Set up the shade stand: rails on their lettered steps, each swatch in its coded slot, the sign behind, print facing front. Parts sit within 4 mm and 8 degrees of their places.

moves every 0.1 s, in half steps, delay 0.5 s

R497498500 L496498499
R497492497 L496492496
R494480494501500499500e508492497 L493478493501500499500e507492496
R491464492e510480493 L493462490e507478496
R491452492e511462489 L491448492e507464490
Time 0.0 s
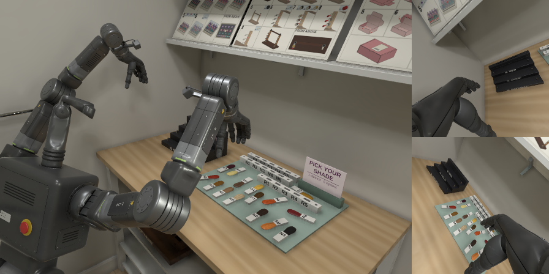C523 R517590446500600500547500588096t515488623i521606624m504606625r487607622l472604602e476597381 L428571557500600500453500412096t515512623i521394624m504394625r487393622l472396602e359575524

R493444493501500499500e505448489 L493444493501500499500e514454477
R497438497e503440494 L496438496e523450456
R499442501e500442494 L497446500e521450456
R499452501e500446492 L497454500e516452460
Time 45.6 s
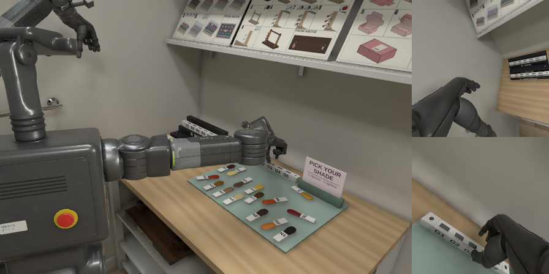C523 R578647538510599507578488561021t515522624i515572625m506544574r490540566l479539560e532589443 L393535525501600508479508403096t515512623i521394624m504394625r487393622l472396602e345535450

R499526499
R499524499
R499516499
R497510497
R497508497
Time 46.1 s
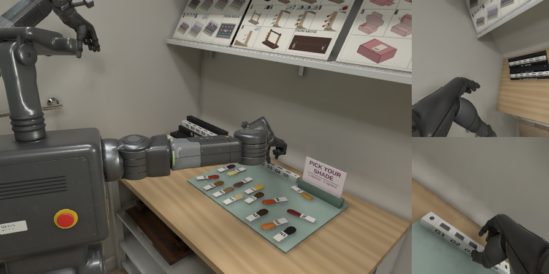C523 R577648538510599507578488561021t515522624i515572625m506544574r490540566l479539560e532589443 L393535525501600508479508403096t515512623i521394624m504394625r487393622l472396602e345535450

R497508497
R499506499
R499502499
hold
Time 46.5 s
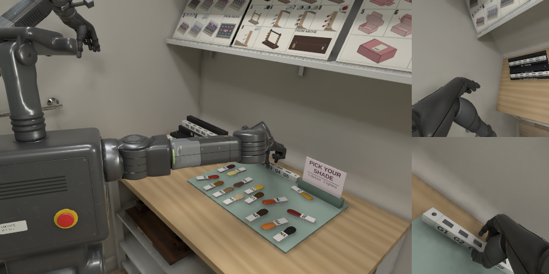C523 R577652538510599508578488561021t515522624i515572625m506544574r490540566l479539560e532589445 L393535525501600508479508403096t515512623i521394624m504394625r487393622l472396602e345535450

hold
Rt500505500i500496500
Ri500491500
Rt500505500
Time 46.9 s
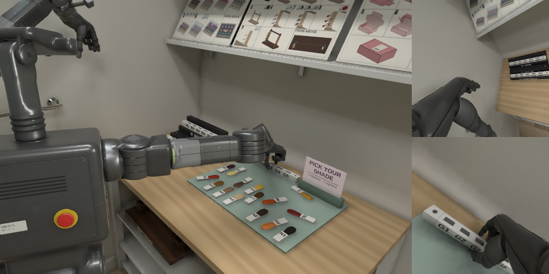C523 R578654538510599508578488561021t515522624i515572625m506544574r490540566l479539560e531589445 L393535525501600508479508403096t515512623i521394624m504394625r487393622l472396602e345535450

Rt500504500i500496500
Rt500499500i500501500
Rt501504499i501496499m500500499r500500499l500500499
Rt501509498i502490498m500500497r500500497l501500498
Rt501512497i502487497l501500497
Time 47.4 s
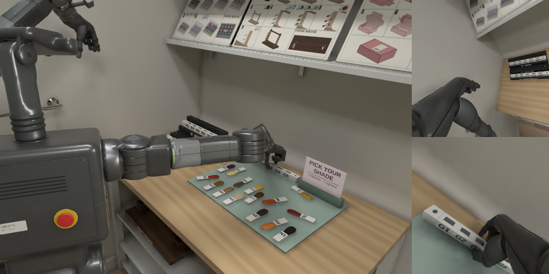C523 R577655538510599508578488561016t515525624i515568625m506543574r490540566l479539560e531589445 L393535525501600508479508403096t515512623i521394624m504394625r487393622l472396602e345535450

R497494497i501489497m500500497r500500497
R497492497t501513497i501488497m500500497r500500497l501500497
R499486499m500500497r500500497
R499480499m500500497r500500497l500501498
R497476497m500500497r500500497l500500498
R497472497
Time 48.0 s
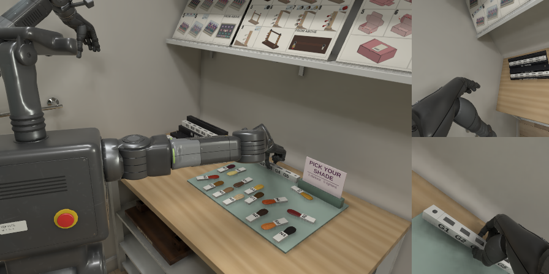C523 R578655538510599508578488561011t515527624i516564625m506544572r490540564l479539558e531589445 L393535525501600508479508403096t515512623i521394624m504394625r487393622l472396602e345535450

R497472497i502488496m500500497r500501497l500501498
R500474497
R499482499
Rm500501498r499501499l500501499
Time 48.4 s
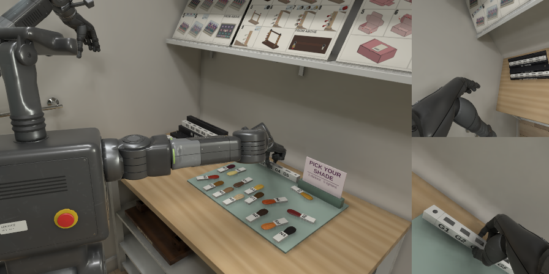C523 R578653538510599508578488561011t515528624i515564625m506544568r490540561l479539555e532589445 L393535525501600508479508403096t515512623i521394624m504394625r487393622l472396602e345535450

hold
hold
R493478499r500502499l500501499
R486458503
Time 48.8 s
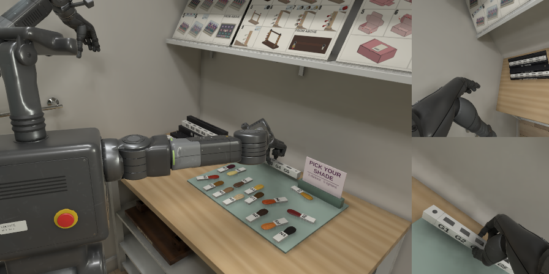C523 R577648538510599508578488561011t515528624i516564625m506544565r491540557l479540552e532589444 L393535525501600508479508403096t515512623i521394624m504394625r487393622l472396602e345535450

R470432510501500499500
R455418520
R438406526501500499500
R424402535503500497500
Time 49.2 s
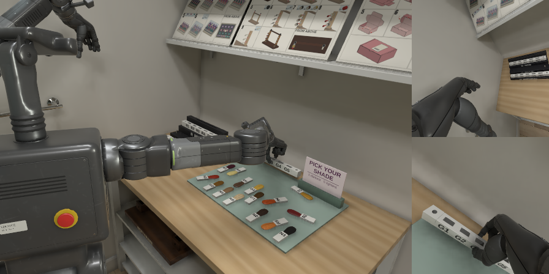C523 R577648538510599508578488561012t515528624i516564625m506545563r490541557l478541551e532589444 L393535525501600508479508403096t515512623i521394624m504394625r487393622l472396602e345535450

R409414542501500496500
R395432548501500496500
R385454553501500496500
R382468555504500496500
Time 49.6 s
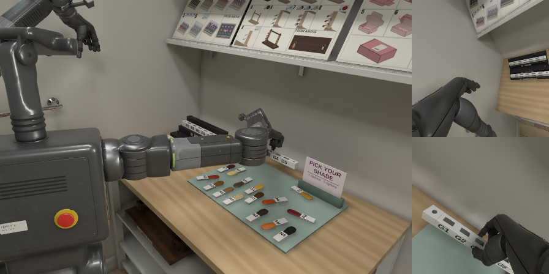C523 R573637540510599508578487561012t515528624i516564625m506545563r490543556l478542551e532588443 L394535525501600508479508403096t515512623i521394624m504394625r487393622l472396602e345535450

R378480557504498496500
R379488555e466486570
R379494555503500497500e457482573
R379496555504500496500
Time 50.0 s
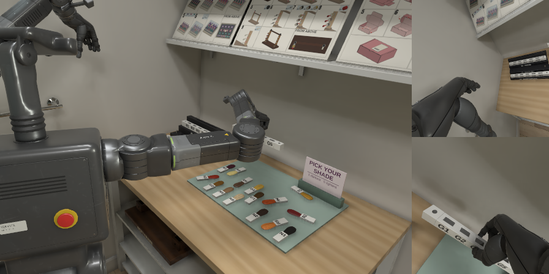C523 R556620548512599510578484561012t515528624i516564625m506545563r490543556l478542551e530587450 L393535525501600508479508403096t515512623i521394624m504394625r487393622l472396602e345535450

R376502555503500494500
R379506555501500496500
R381512557503500497500
R382522555503498497500
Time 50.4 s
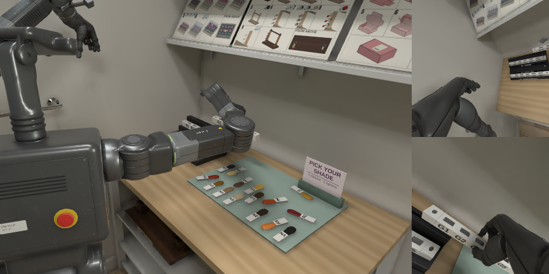C523 R532616560515598512577481561012t515528624i516564625m506545563r490543556l478542551e524585462 L393536525501600508479508403096t515512623i521394624m504394625r487393622l472396602e345535450

R393538550503498497500e423508565
R411552542503500497500e430512552
R447560529e451520533
R480560517e473524516
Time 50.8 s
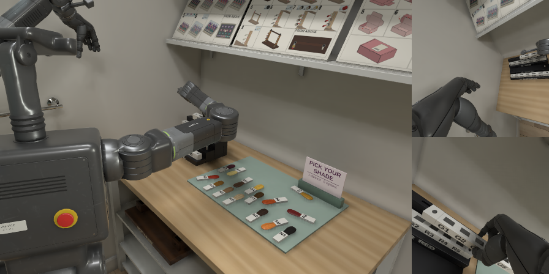C523 R508617571518597514577477560012t515528624i516564625m506545563r490543556l478542551e513583477 L393535525501600508479508403096t515512623i521394624m504394625r487393622l472396602e345535450

R500550508503500500500
R503532503
R501514499
hold
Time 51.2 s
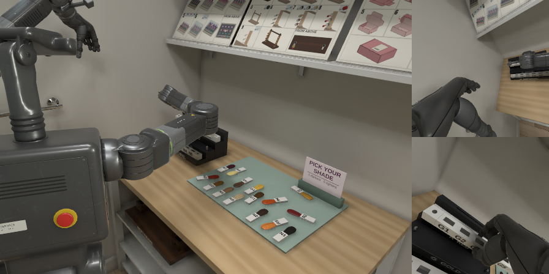C523 R487625582520597515576475560012t515528624i516564625m506545563r490543556l478542551e498584490 L393536525501600508479508403096t515512623i521394624m504394625r487393622l472396602e345535450

hold
hold
hold
hold
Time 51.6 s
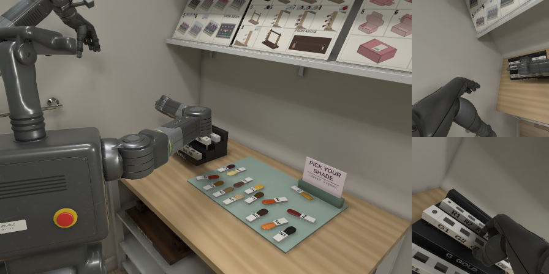C523 R485636585520597516576474560012t515528624i516564625m506545563r490543556l478542551e494589492 L394535525501600508479508403096t515512623i521394624m504394625r487393622l472396602e345535450

hold
R499494496
hold
hold
R500496497
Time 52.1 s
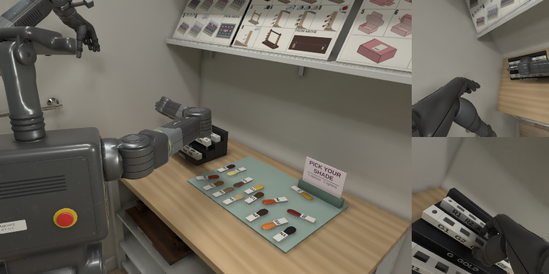C523 R485636585520597516576474560012t515528624i516564625m506545563r490543556l478542551e494589492 L393535525501600508479508403096t515512623i521394624m504394625r487393622l472396602e345535450

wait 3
R499496496500500497500
R497496494501498496500
R496498496
hold
R500500497
R500500497
R500502497
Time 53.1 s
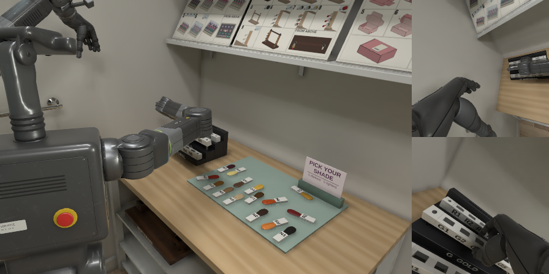C523 R485636585521596516576474560012t515528624i516564625m506545563r490543556l478542551e494589492 L393535525501600508479508403096t515512623i521394624m504394625r487393622l472396602e345535450

R499500499
R497502497
R497502497
R499502496
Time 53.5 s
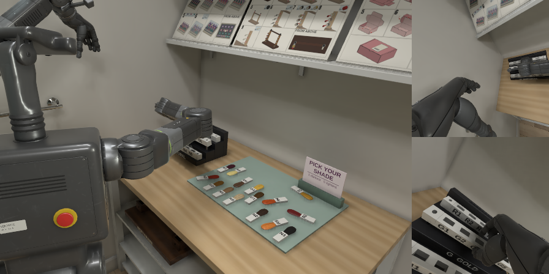C523 R485637584522596517575472560012t515528624i516564625m506545563r490543556l478542551e495589492 L393535525501600508479508403096t515512623i521394624m504394625r487393622l472396602e345535450

R500502497
R500504497
R500506497
R500508497
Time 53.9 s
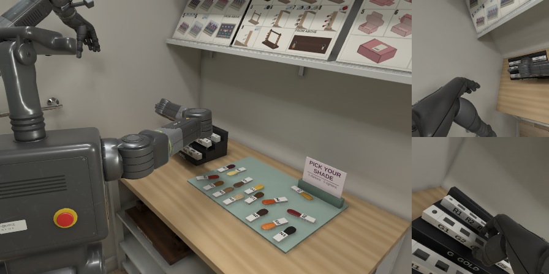C523 R485638585522596517575472560012t515528624i516564625m506545563r490543556l478542551e494590492 L393535525501600508479508403096t515512623i521394624m504394625r487393622l472396602e345535450

R500506497
R500506497
R500504497
hold
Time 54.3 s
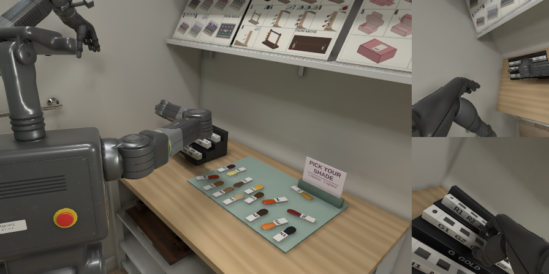C523 R485639585522596517575472560012t516528624i516563625m506545563r490543556l478542551e494590492 L393535525501600508479508403096t515512623i521394624m504394625r487393622l472396602e345535450

hold
R499498496t501510498i501492498
Rt500503499i500497499
R497498494t500499500i500501500
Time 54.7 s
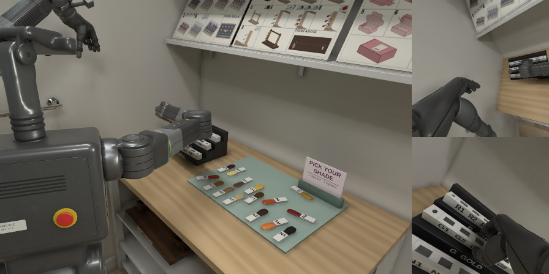C523 R485641585522596517575472561012t516527624i516563625m506545563r490543556l478542551e494591492 L393535525501600508479508403096t515512623i521394624m504394625r487393622l472396602e345535450

Rt500498500
Rt500498500i500501500
R497494497t500497500i500501500
R496492496t500497500i500502500
R494488497
R496482496
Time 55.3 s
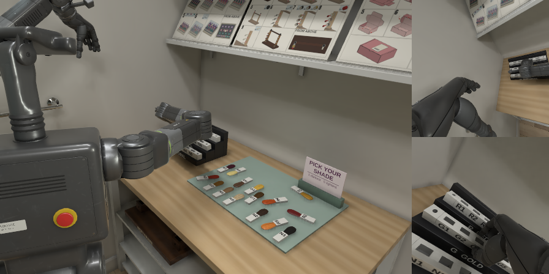C523 R485642584522596517575472560013t516527624i516566625m506545563r490543556l478542551e494591492 L393536525501600508479508403096t515512623i521394624m504394625r487393622l472396602e345535450

R496476496
R494470494m500500502r500499501l500499501
R493466493m500499506r500499502
R493460493i500501500r500498506l501498505
